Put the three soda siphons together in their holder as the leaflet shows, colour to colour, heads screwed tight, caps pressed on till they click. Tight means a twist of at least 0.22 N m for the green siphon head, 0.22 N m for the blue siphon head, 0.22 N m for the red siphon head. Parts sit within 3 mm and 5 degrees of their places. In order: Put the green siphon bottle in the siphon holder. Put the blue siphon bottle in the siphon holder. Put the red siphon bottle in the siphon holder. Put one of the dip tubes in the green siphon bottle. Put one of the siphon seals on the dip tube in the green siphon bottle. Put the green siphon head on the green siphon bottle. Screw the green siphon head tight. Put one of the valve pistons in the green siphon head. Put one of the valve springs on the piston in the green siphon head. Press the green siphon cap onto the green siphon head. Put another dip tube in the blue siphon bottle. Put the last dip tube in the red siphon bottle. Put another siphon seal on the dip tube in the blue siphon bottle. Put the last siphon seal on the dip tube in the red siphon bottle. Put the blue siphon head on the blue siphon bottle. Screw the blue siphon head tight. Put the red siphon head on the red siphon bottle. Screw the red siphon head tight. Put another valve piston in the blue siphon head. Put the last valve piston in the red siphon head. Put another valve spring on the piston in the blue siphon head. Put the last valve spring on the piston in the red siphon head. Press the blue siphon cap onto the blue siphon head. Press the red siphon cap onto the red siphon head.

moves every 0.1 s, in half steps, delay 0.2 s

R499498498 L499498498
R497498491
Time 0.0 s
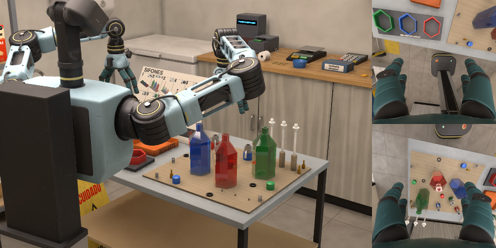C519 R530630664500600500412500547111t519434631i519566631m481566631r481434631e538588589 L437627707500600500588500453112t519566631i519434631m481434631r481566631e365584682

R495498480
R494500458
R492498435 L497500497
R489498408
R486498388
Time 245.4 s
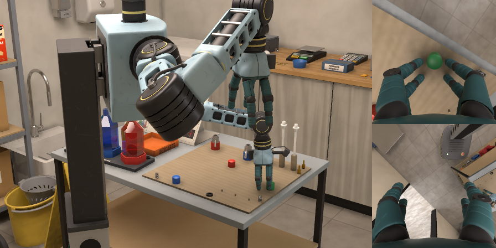C519 R533589521500600500475500597111t519434631i519566631m481566631r481434631e492569467 L565703668508600498482500402040t518528631i519472631m481472631r481528631e488625671

Lt500494500i500506500m500506500r500494500
Lt500488500i500512500m500512500r500488500
Lt500488500i500512500m500512500r500488500
Lt500495499i500508498m500507498r500493498
Lt500487494i500522490m500520491r500480491
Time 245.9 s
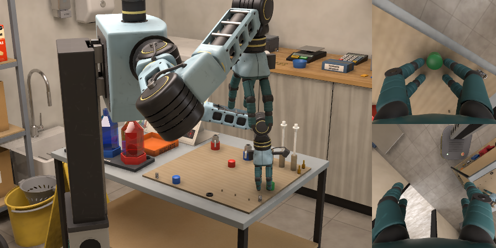C519 R533589521500600500475500597111t519434631i519566631m481566631r481434631e492569467 L565703668508600498482500402026t518521631i519479631m481479631r481521631e488625671

L498500501t500475487i500538477m500534479r500466479
Lt500469482i500544469m500537473r500463473
L498494501m500528479r500473479
L498486501t500469483i500545468m500529478r500471478
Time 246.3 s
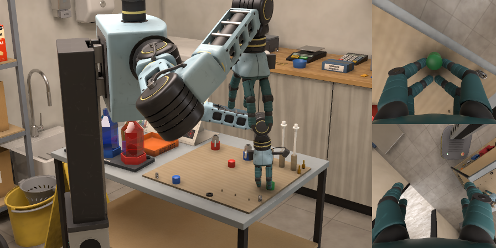C519 R533589521500600500475500597111t519434631i519566631m481566631r481434631e492569467 L565703668508600498482500402021t518519630i519481631m481495626r481505625e488625671

L494474502
L487464505500496500500
L470454512500490500500
L452450521500484500500e443512537
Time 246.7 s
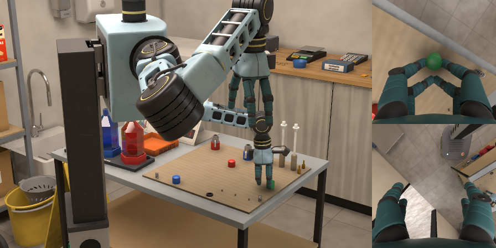C519 R533589521500600500475500597111t519434631i519566631m481566631r481434631e492569467 L565701668508600498482500402021t518518630i519481631m481495625r481505625e487625671

L426450532500476500500
L408452541498470501500
L394452548498466501500
L388454550499464503500
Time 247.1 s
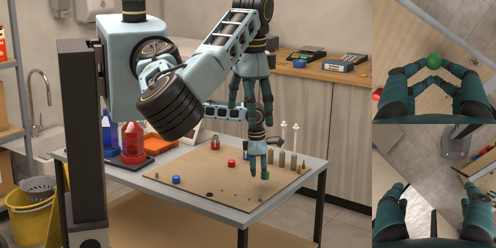C519 R533589521500600500475500597111t519434631i519566631m481566631r481434631e492569467 L557692672509600499492500400021t518518630i519481631m481495626r481505626e474628678

L384454551501462502500
L385456553501462502500
L385456553501462502500
L384456551499462503500
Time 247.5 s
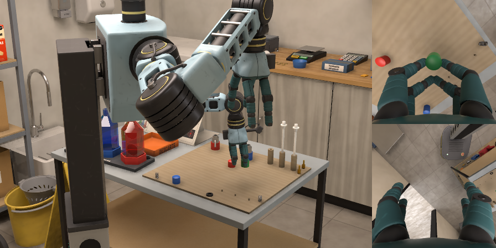C519 R533589521500600500475500597111t519434631i519566631m481566631r481434631e492569467 L539684680510600501512500401021t518518630i519481631m481495626r481505626e455628685

L384456551499460503500
L384456551501460502500
L387458552501460502500
L387458552501462504500e401458490
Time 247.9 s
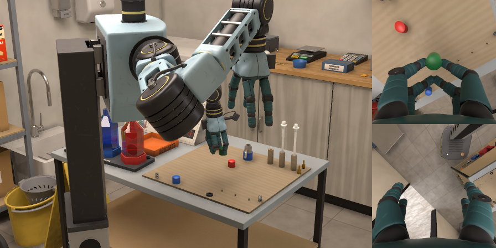C519 R533589522500600500475500597111t519434631i519566631m481566631r481434631e492569467 L523678688509600502531499405021t518518630i519481631m481495626r481505626e441625687

L387458552501462504500
L387456552501462504500
L387456552501460502500
L387456552501460502500
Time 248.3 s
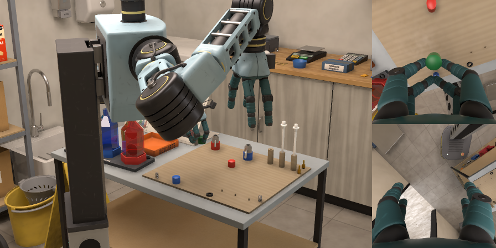C519 R533589522500600500475500597111t519434631i519566631m481566631r481434631e492568467 L503670698508600504553499415021t518518630i519481631m481495626r481505626e420617684

L388458554501460502500
L388458554501460502500t501470484i500546467
L388456554501460504500
L386456555501460504500
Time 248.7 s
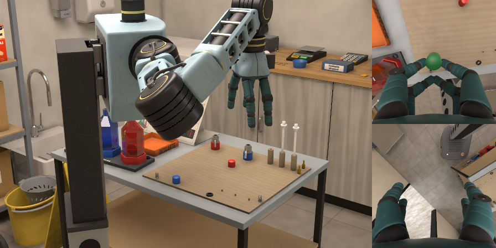C519 R533589522500600500475500597111t519434631i519566631m481566631r481434631e492568467 L484662707508600505571498429021t518518630i519481631m481495626r481505626e408612674

L388456554501462504500e465478455
L388458554501462502500e469478460
L388460556501460502500e475480466
L388462556501460502500e482484472
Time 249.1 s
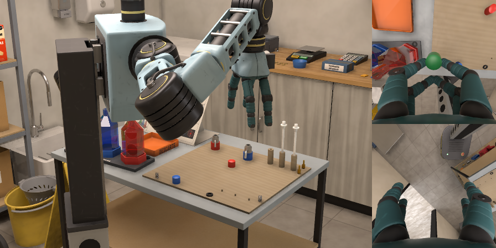C519 R533589522500600500475500597111t519434631i519566631m481566631r481434631e492569467 L466655716505600507585499447021t519518630i519481631m481495626r481505626e402609666

L386466557501460502500e486486479
L386468557501460502500e489488487
L387472559501460502500e490488495
L387474559501458502500e492486503
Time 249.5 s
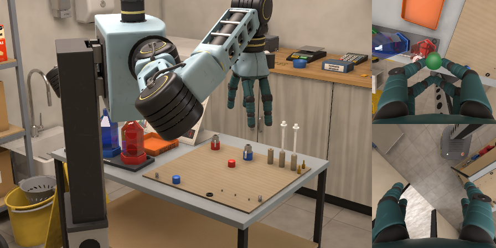C519 R533589522500600500475500597111t519434631i519566631m481566631r481434631e492569467 L448649725504600508594499467021t519518630i519481631m481495626r481505626e399606662

L387476559501458502500
L387476559501458502500
L385476559501460502500
L385476559501460502500
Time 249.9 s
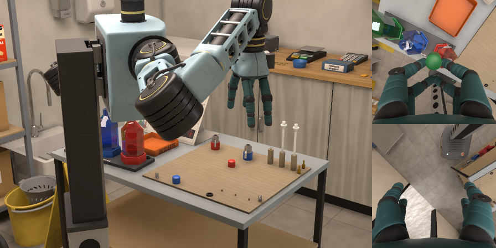C519 R533589522500600500475500597111t519434631i519566631m481566631r481434631e492568467 L430644735502600508599499490021t519518630i519481631m481495626r481505626e398604663

L388474560501460502500
L390476560501460502500
L396478555503462501500e509492544
L409482549503466503500e510492541
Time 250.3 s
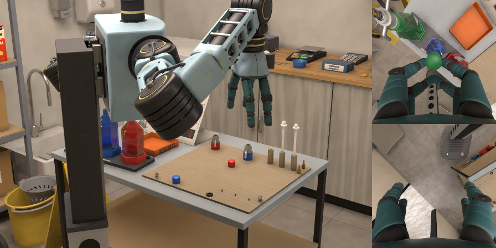C519 R533589522500600500475500597111t519434631i519566631m481566631r481434631e492568467 L411640745500600508599499512021t519518630i519481631m481495626r481505626e398601669

L433486534503474503500
L455490524501484504500
L475494513501490502500
L486496507t499471485i501546466
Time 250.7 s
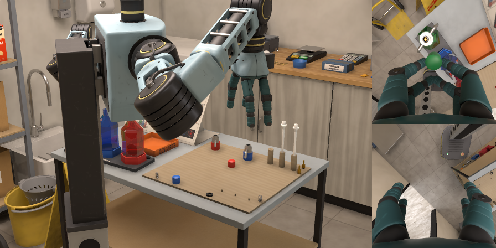C519 R533589522500600500475500597111t519434631i519566631m481566631r481434631e492568467 L397637753498600508595499530021t519518630i519481631m481495626r481505626e399599675

hold
hold
hold
hold
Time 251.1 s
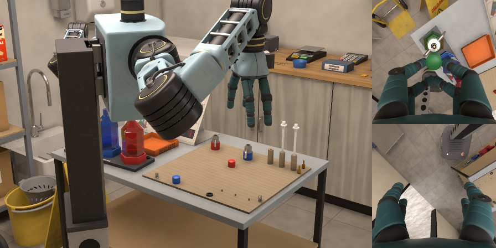C519 R533589522500600500475500597111t519434631i519566631m481566631r481434631e492568467 L394637754498600508594500533021t518518630i519481631m481495626r481505626e399599676

hold
hold
hold
L504500499
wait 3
L498500507499500503500
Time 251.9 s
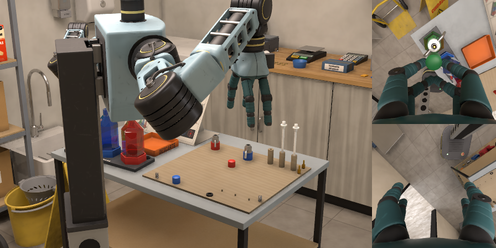C519 R533589522500600500475500597111t519434631i519566631m481566631r481434631e492568467 L395637754497600508594500533021t518518630i519481631m481495626r481505626e399599676

L493500517499500504500
L491504529
L490506531500500506500e513498531
L493512523499500504500e516506526
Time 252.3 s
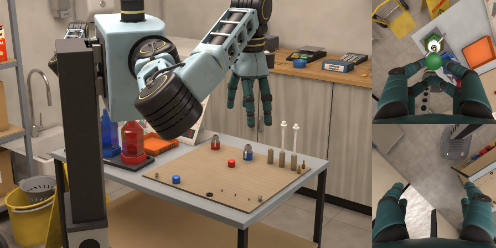C519 R533589522500600500475500597111t519434631i519566631m481566631r481434631e492568467 L394637757496600508594501533021t518518630i519481631m481495626r481505626e400598678

L496514514e516514516
L499516504
L500516500
L501514497
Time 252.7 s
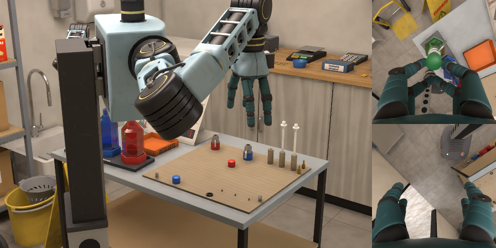C519 R533589522500600500475500597111t519434631i519566631m481566631r481434631e492569467 L393639760494600507594503533021t518518630i519481631m481495626r481505626e402599681

L501514497
Li501546465
L502506499
hold
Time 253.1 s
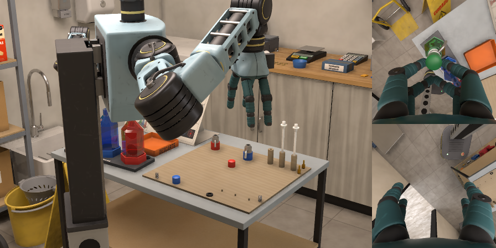C519 R533589522500600500475500597111t519434631i519566631m481566631r481434631e492569467 L393642760494600507594503533021t518518630i519481631m481495626r481505626e403600681

L503502501
hold
L500500500
L499502498
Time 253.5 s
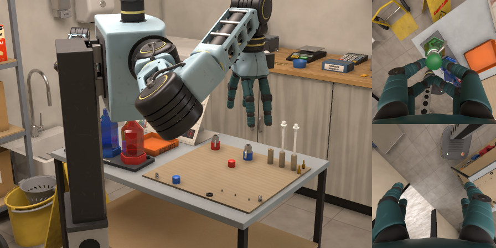C519 R533589522500600500475500597111t519434631i519566631m481566631r481434631e492569467 L393642760494600507594503533021t518518630i519481631m481495626r481505626e403600681

hold
L499506498
L499510498
L499512498
L500512500
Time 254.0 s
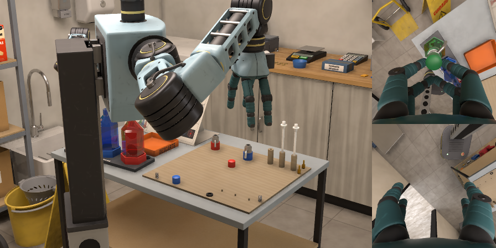C519 R533589522500600500475500597111t519434631i519566631m481566631r481434631e492569467 L393642760494600508594503533021t518518630i519481631m481495626r481505626e403600681

L498512501
hold
hold
hold
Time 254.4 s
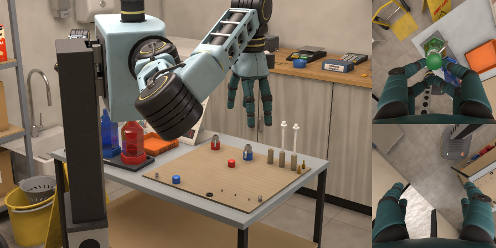C519 R533589522500600500475500597111t519434631i519566631m481566631r481434631e492569467 L393644760494600508594503533021t518518630i519481631m481495626r481505626e403601681

L502504499
L500508500
L500510500
L500512500
L500514500
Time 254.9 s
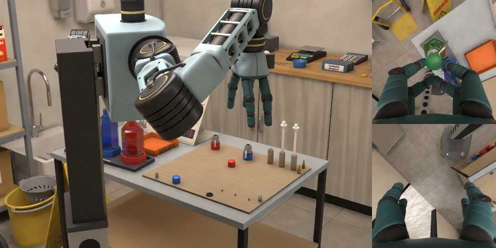C519 R533589521500600500475500597111t519434631i519566631m481566631r481434631e492569467 L393644760494600508594503533021t518518630i519481631m481495626r481505626e403601681

L501516502
hold
hold
L500510500
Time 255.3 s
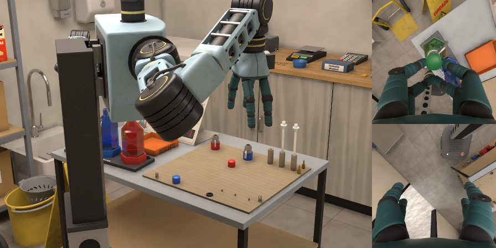C519 R533589521500600500475500597111t519434631i519566631m481566631r481434631e492569467 L393645760494599508594503533021t518518630i519481631m481495626r481505626e403601680

L500504500
L500500500
L501498502
L500496500
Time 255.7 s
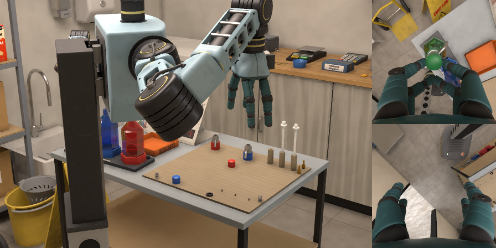C519 R533589521500600500475500597111t519434631i519566631m481566631r481434631e492569467 L393644760494599508594503533021t518518630i519481631m481495626r481505626e403601680

L502494499
L502494499
hold
Lt500471486i501546464
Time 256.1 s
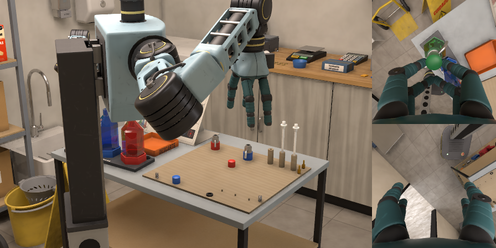C519 R533589522500600500475500597111t519434631i519566631m481566631r481434631e492569467 L393644760494600507594503533021t518518630i519481631m481495626r481505626e403601681

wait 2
Lt500484494i501527486m500516490r500484490
Lt500499500i500499500m500499500r500500501
Lt500502500i500498500m500498500r500502500
Lt500504500i500496500m500496500r500504500
Lt500509500i500493500m500488502r500513502
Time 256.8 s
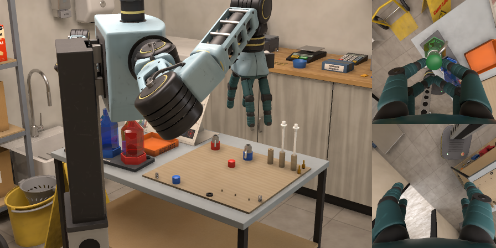C519 R533588522500600500475500597111t519434631i519566631m481566631r481434631e492569467 L393644760494600507594503533024t518519630i519479631m481493626r481506626e403601681

Lt500509500i500492499m500485503r500516503
Lt500505501i500495500m500485504r500516504
Li500499500m500489503r500511503
Lm500493502r500507502
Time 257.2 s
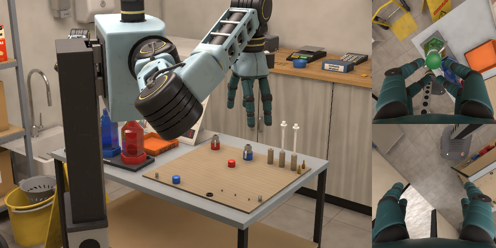C519 R533589522500600500475500597111t519434631i519566631m481566631r481434631e492569467 L393644760494600507594503533040t518528631i519472631m481482628r481518628e403601681

Lr500504501
L500494500
L500486500m500498500
L506472498r500501500
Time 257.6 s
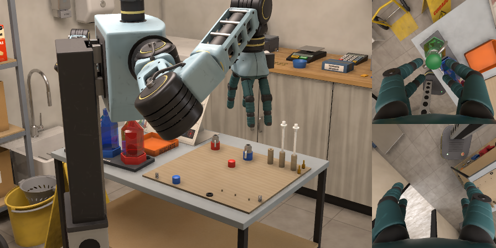C519 R533589522500600500475500597111t519434631i519566631m481566631r481434631e492569467 L393644760494600507594503533040t518528631i519472631m481474631r481527631e403601681

L515462495503504501500
L535456492505508502500
L561458485508516504500
L589468482511522502500
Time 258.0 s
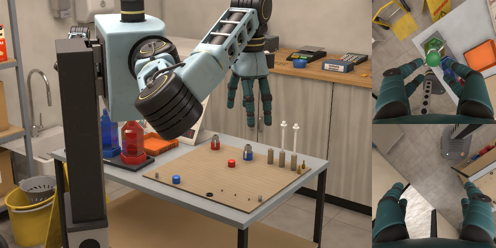C519 R533589522500600500475500597111t519434631i519566631m481566631r481434631e492569467 L394639760494599508595503532040t518528631i519472631m481472631r481528631e403600680

L614482475516528503500e501528466
L630492472518532502500
L639500468520534502500
L644502469519536500500
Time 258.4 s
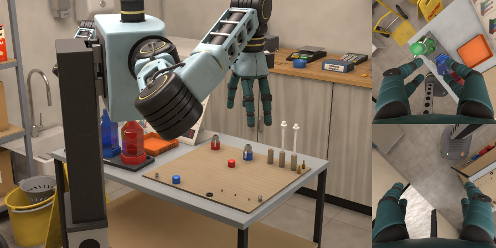C519 R533589522500600500475500597111t519434631i519566631m481566631r481434631e492569467 L408634757493598517598504520040t518528631i519472631m481472631r481528631e402604675

L643504467518536498500
L643504467518536496500e513524483
L641506468518536496500e511520488
L641506468520536495500e513516493
